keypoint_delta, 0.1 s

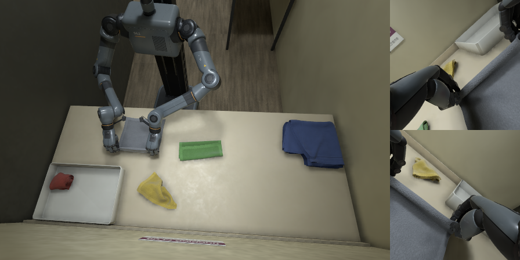R -501 1136 371, 1 98 -17, -2 -17 -98, 0, tips 18 45 120, 25 60 125, 6 60 125, -13 53 121. L -286 1140 353, -3 99 -16, 18 17 97, 0, tips 18 -46 120, 25 -59 125, 6 -58 125, -13 -53 121. Base. Camera 1196, -3 92 39, 100 4 0

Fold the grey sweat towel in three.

R501503529500497483500495484t503524487i498477490m500488495r500500500 L503501528497499484498496484t504475486i498521491m500510495r500500500
